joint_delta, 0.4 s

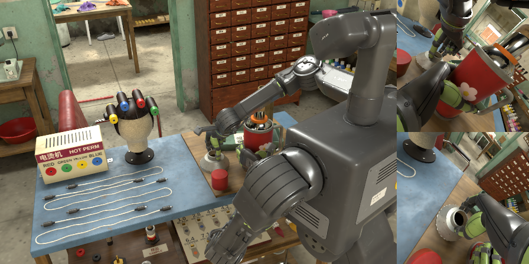R joints 93 9 -119 80 -123 65 -77, 577 -34 71, -1 -1 -100, 96 -27 0, 43, tips 15 17 124, 24 75 126, 6 74 125, -10 40 59, -21 40 54. L joints 23 7 -68 94 -47 -47 154, 471 -152 98, 47 -86 -21, -88 -47 -2, 96, tips 19 11 123, 23 -108 123, 5 -103 126, -12 -103 122, -28 -104 102. Torso joints 438. Base. Camera -324 632 859, 71 -47 -53, -58 -81 -5

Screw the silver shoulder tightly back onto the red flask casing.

R562531526547542507436485t503536489i497481496m500483495r500501497l500501498 L499500501500506499500491t502450501i498531506m499518499r501508501l500500500 B500500500
